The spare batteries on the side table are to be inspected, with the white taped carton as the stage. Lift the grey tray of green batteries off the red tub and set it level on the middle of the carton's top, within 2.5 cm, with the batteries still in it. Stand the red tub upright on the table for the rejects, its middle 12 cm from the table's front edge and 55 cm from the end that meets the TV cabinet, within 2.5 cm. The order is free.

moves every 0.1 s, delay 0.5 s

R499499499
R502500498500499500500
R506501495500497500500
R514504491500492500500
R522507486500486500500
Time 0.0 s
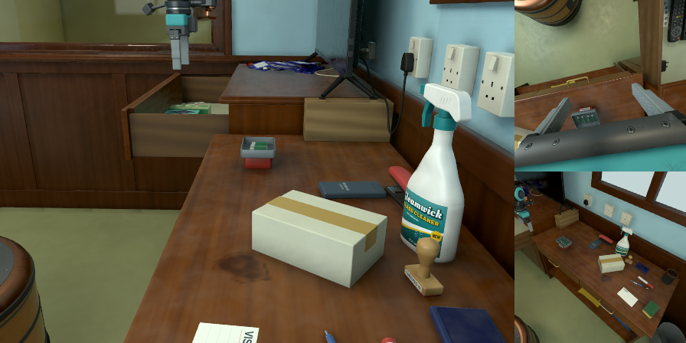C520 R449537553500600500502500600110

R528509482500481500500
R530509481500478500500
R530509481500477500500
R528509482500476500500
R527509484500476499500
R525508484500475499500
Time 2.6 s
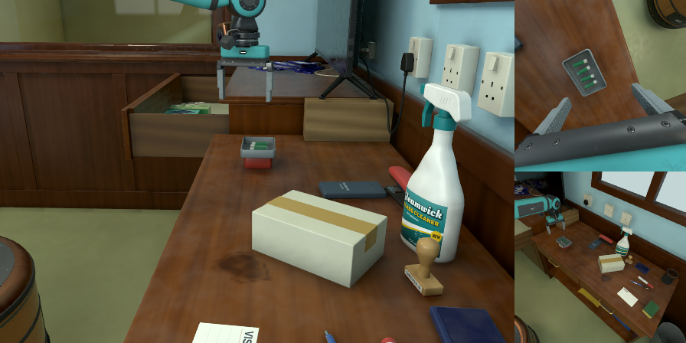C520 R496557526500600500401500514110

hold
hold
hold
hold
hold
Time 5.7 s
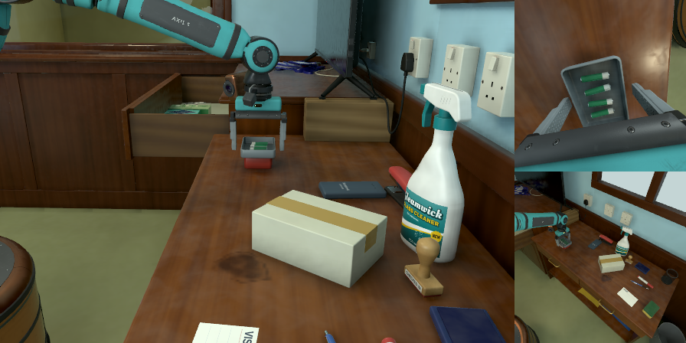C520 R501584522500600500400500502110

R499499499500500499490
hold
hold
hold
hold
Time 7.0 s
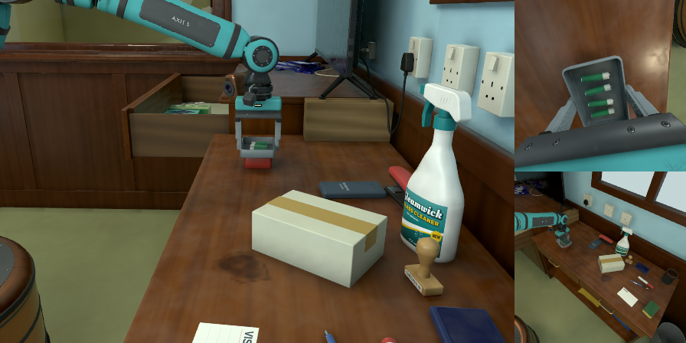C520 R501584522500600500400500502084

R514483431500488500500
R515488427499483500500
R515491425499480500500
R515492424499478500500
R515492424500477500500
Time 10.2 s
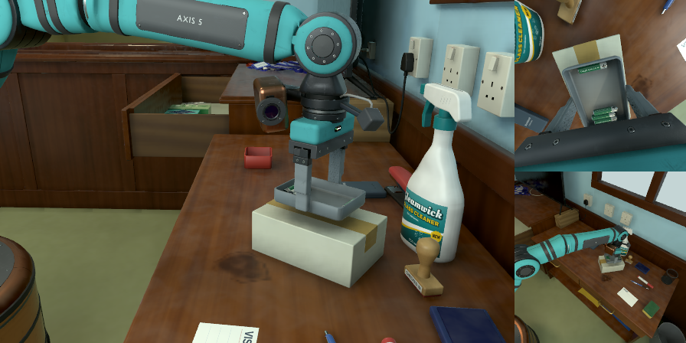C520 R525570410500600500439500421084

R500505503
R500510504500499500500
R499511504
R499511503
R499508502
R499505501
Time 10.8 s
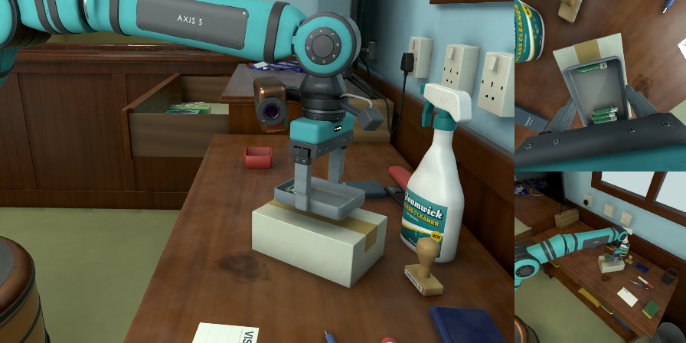C520 R525571411500600500439500421084

hold
hold
hold
R499499501500500500526
hold
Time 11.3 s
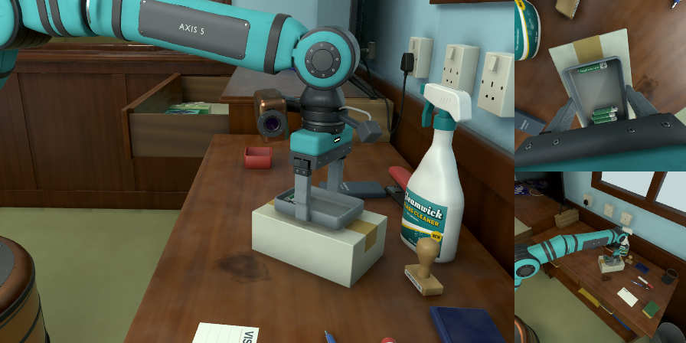C520 R525576412500600500439500421084

hold
hold
hold
hold
R499493501
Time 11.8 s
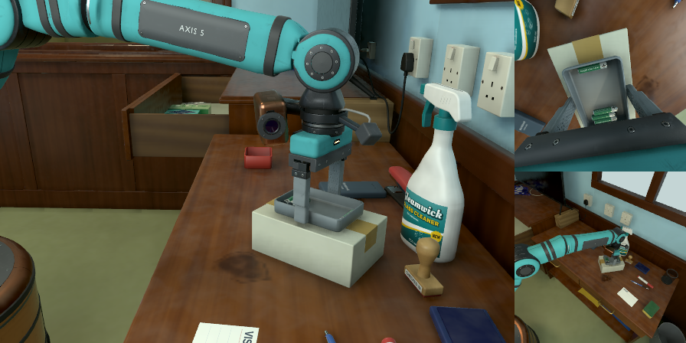C520 R525576412500600500439499420110

R499487501
R499474501
R499463505
R496457518500501500500
R492459535500502500500
R488471552500505500500
R486484563500509500500
R484496569500514500500
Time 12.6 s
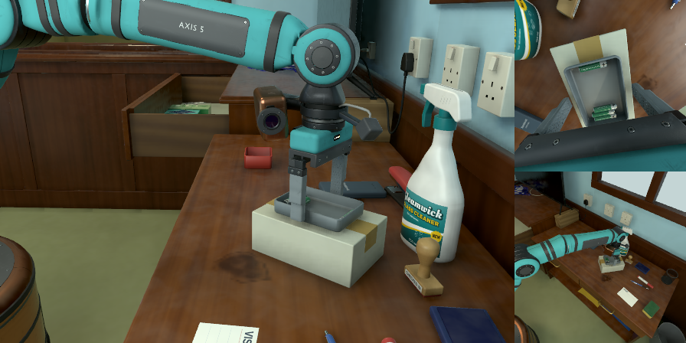C520 R525572412500600500439500420110

R484501571500517500500
R483503572501520500500
R483503572501522500500
R483503572501523500500
R483503571500524500500
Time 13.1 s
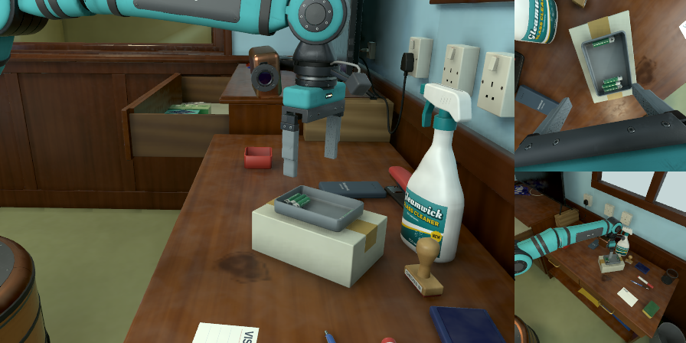C520 R522560427500600500435499424110

R484503571500524500500
R484503570500524500500
R484504571501524500500
R483503571501524500500
R483504571501523500500
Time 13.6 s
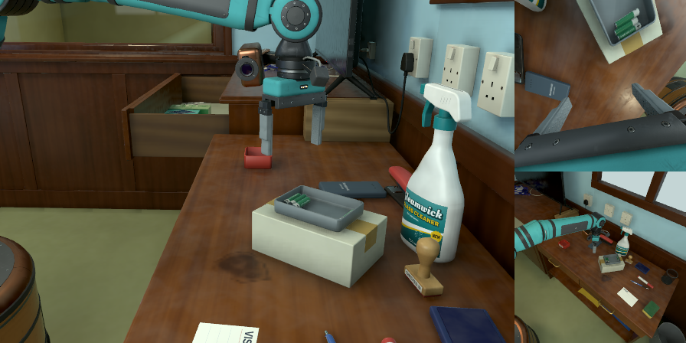C520 R516562455500600500416500446110

R483504572501521500500
R483503572501519499500
R483504572501516500500
R484508570501511500500
R485514566500507500500
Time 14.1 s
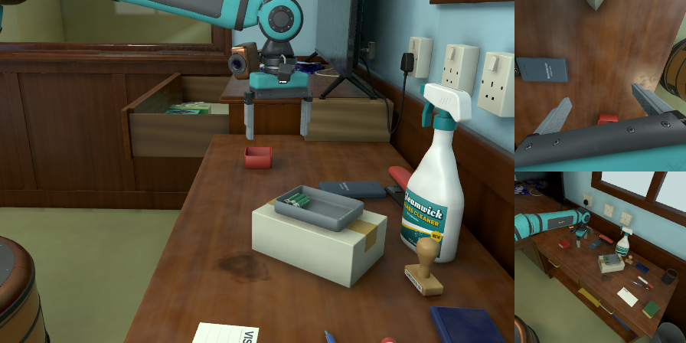C520 R510564482499600499403499476110

R487524554
R490530540
R493529524501500500500
R496523512
R498514505
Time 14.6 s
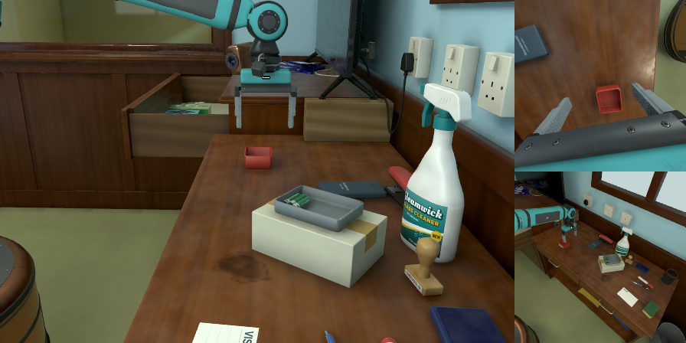C520 R504566510500600500400500498110

hold
hold
R499499499
hold
hold
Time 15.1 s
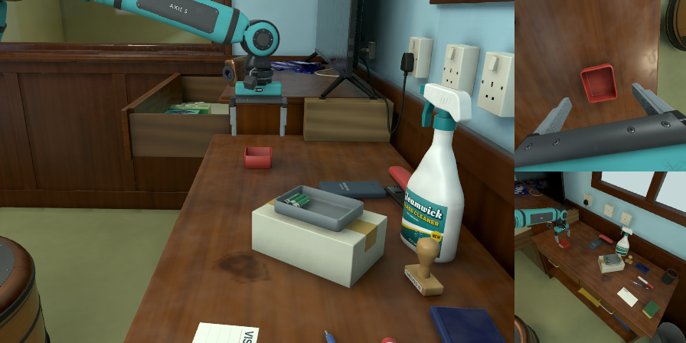C520 R501577523500600500400500500110

hold
hold
R499498498
R499498497
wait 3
R500502499
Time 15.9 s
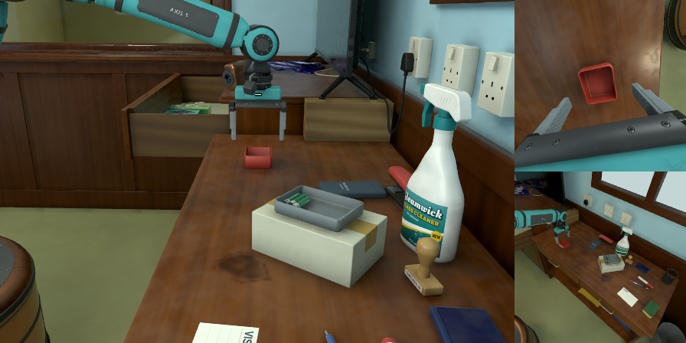C520 R501578523500600500400500500110

R500507499500501500500
R500516498
R500524498500502500500
R499529498
R499530499
R499525499
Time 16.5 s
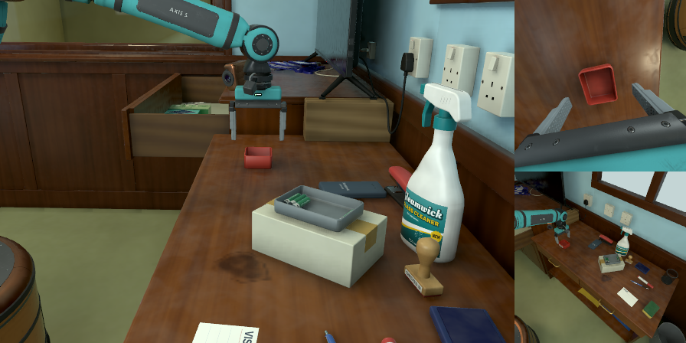C520 R501578522500600500400500500110

R499518499
R499510499
hold
hold
hold
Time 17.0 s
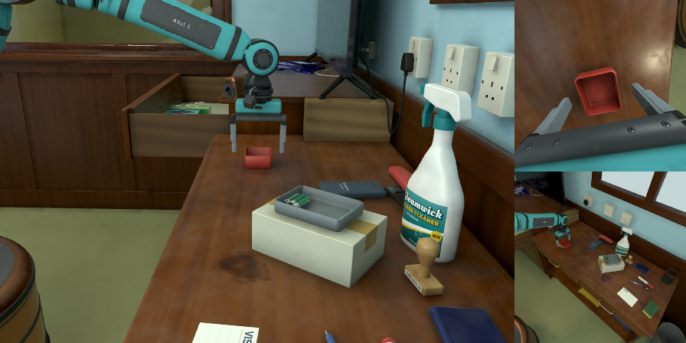C520 R501588522500600500400500502110

R499499500
hold
hold
hold
R499499499500500500460
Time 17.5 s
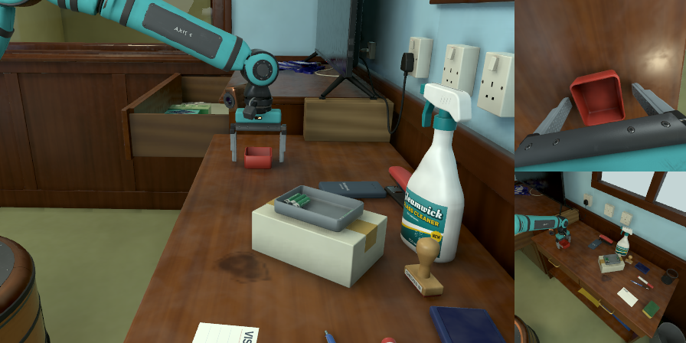C520 R501592522500600500400500502110

R499499499500500500460
R499498499500500500460
R499498499500500500460
R500498499500500499490
R500498499500500499490
R499498500500500500490
R499498500
hold
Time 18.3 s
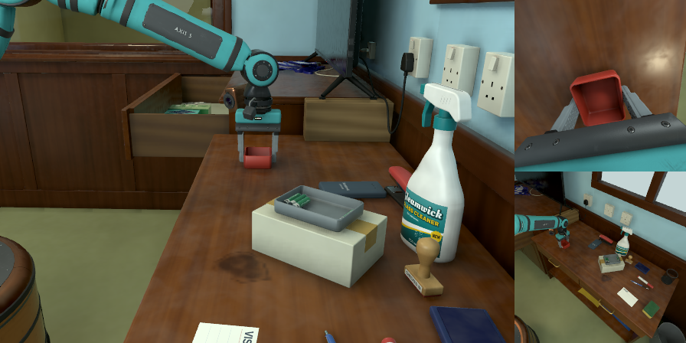C520 R501592522499600500400499502070

hold
R499499499
hold
hold
R499493499
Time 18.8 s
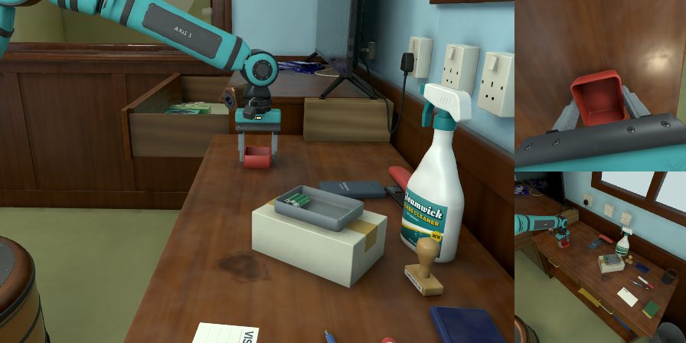C520 R501592522500600500400500502069

R499487499
R499475496
R498466489
R496466473
R493471455
R492481440
R491490432
R490496429
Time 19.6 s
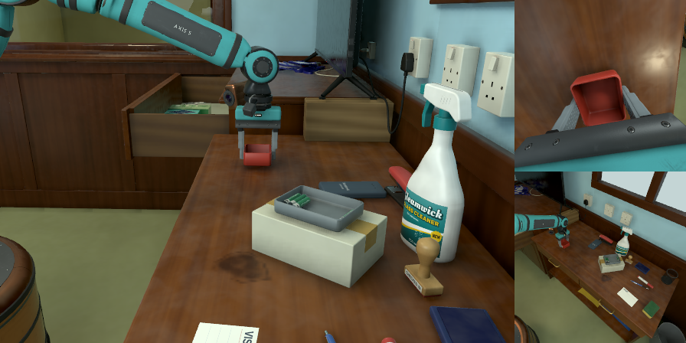C520 R501588522500600500400500502069

R489498428
R489498427
R489498427
R490498427
R490501429
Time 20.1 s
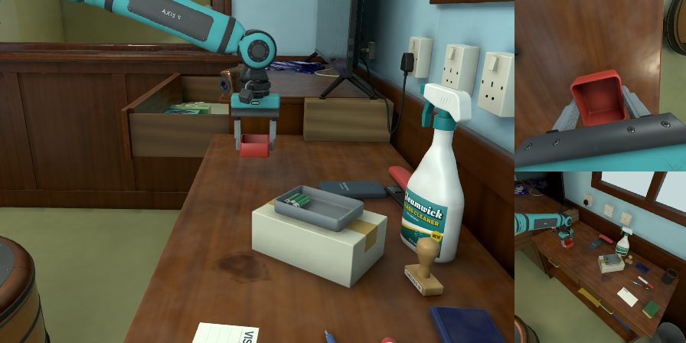C520 R498580503500600500400500502069

R491511437
R492522448
R495529465
R497530481
R498524492
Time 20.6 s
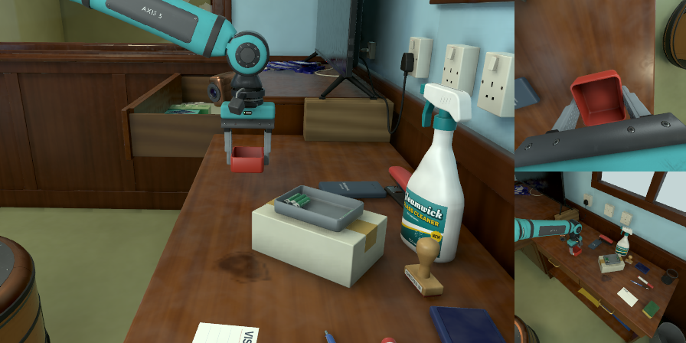C520 R495580475500600500400500502069

R498516498
R499508500
hold
R499501500
hold
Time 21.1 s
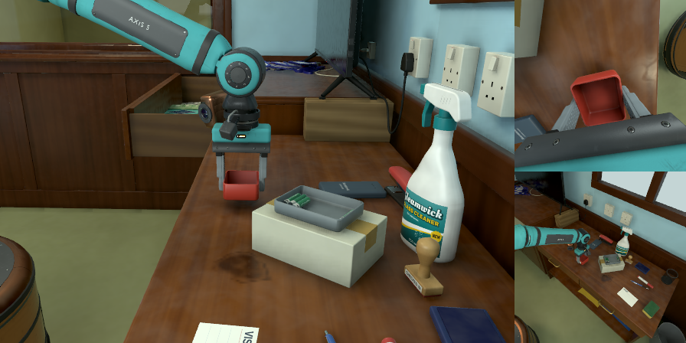C520 R493589458499600500400499502069

hold
hold
hold
hold
R499499501
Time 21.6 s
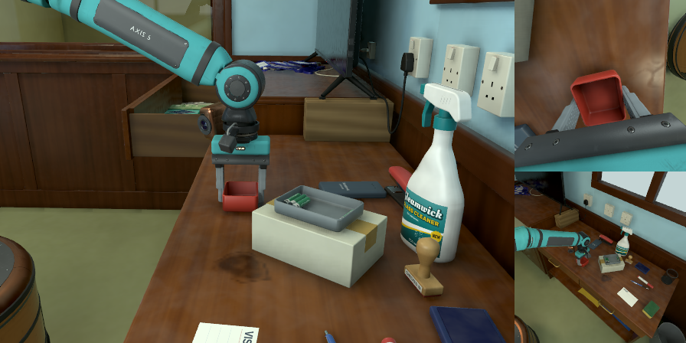C520 R492592458499600500400499502069

R499499502
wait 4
R500499501500500500540
R500499501500500500540
R500499500500500500533
R499498500
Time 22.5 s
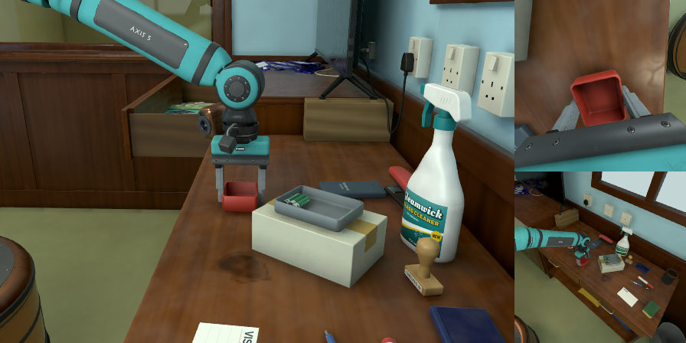C520 R492592458500600500400500502069

hold
hold
hold
hold
R499494500
R499488500
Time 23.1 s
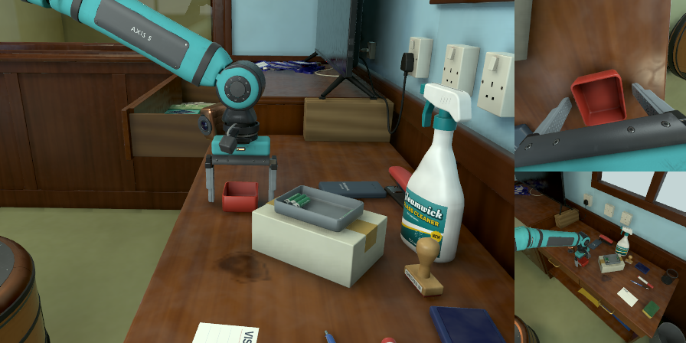C520 R492592458499600500400499502110

R499476500
R500464501
R500450501
R500441501
R499441500
R499446500
R499458500
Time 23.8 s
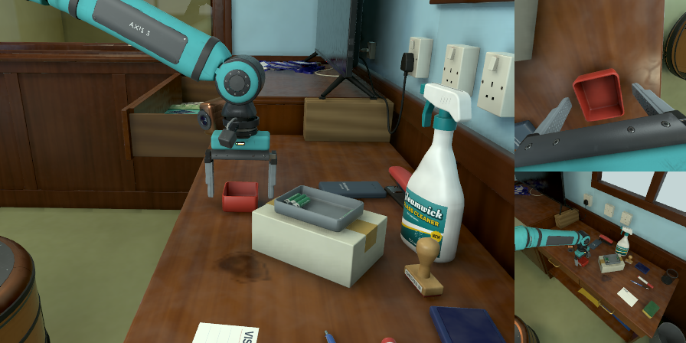C520 R492587458499600500400499502110

R499470500
R499483500
hold
hold
hold
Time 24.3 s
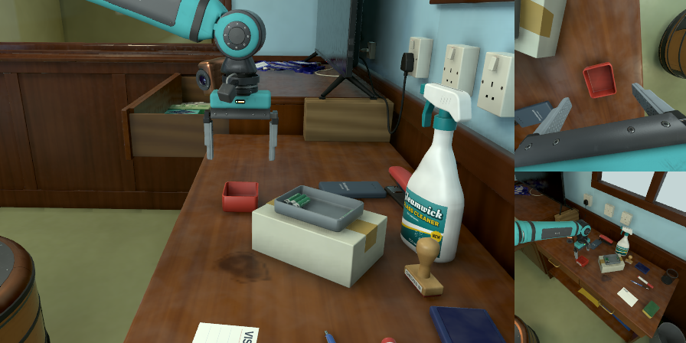C520 R493566458500600500400500502110

hold
R499498501
hold
hold
hold
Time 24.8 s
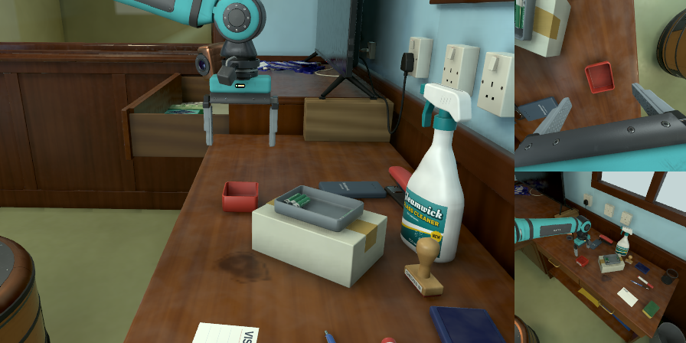C520 R492562458499600500400499502110

hold
hold
hold
hold
hold
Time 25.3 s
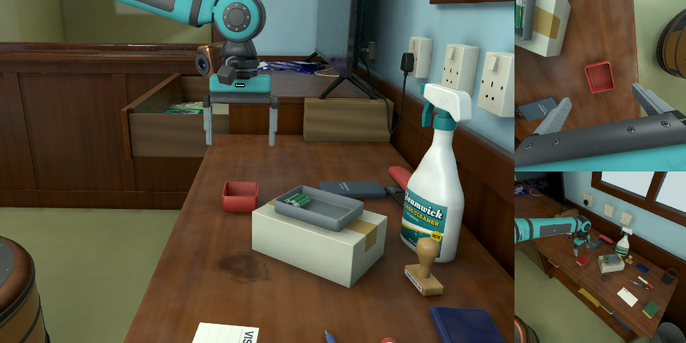C520 R492562459499600500400499502110

hold
hold
hold
hold
hold
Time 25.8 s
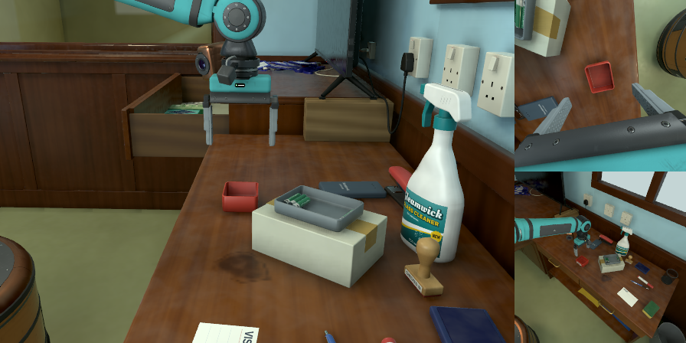C520 R492562459499600500400499502110

done
